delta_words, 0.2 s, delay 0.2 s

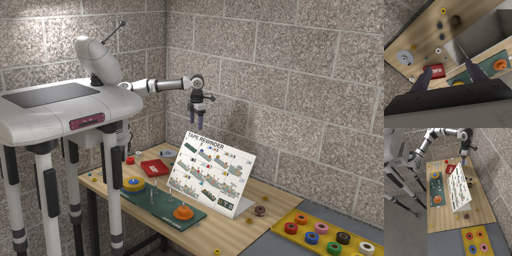R 45 695 1840, 1 100 0, 45 0 -89, 80. Base. Camera 996, 1 36 93, 100 -3 0

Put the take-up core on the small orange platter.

R right 72 down 65 away 6 cw 3 B500500500
